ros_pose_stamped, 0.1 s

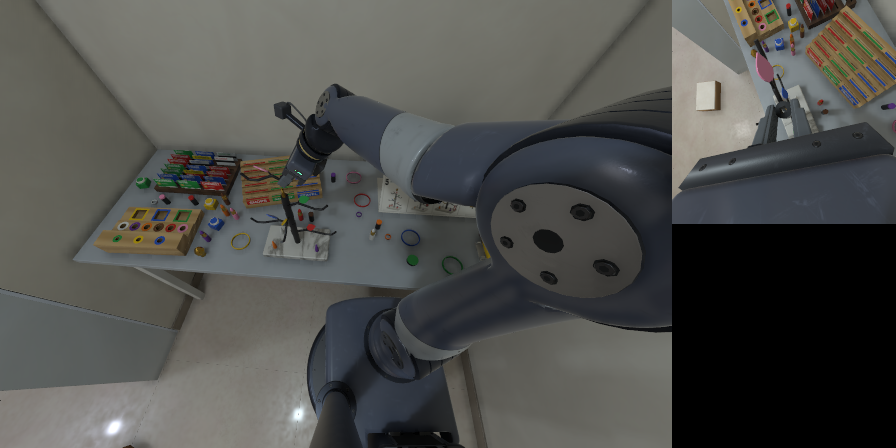R 396 270 348, 14 58 -80, 97 -23 1, 21. Base. Camera 10 153 742, 54 -1 -84, -1 -100 0
pose: {position: {x: 0.3960, y: 0.2696, z: 0.3484}, orientation: {x: -0.744, y: -0.591, z: -0.247, w: 0.192}}
gripper: {position: 0.0214}
base: {forward: 0.0000, left: 0.0000, turn_left: 0.000}

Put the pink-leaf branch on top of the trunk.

pose: {position: {x: 0.3966, y: 0.2846, z: 0.3457}, orientation: {x: -0.742, y: -0.590, z: -0.249, w: 0.196}}
gripper: {position: 0.0155}
base: {forward: 0.0000, left: -0.0001, turn_left: 0.000}
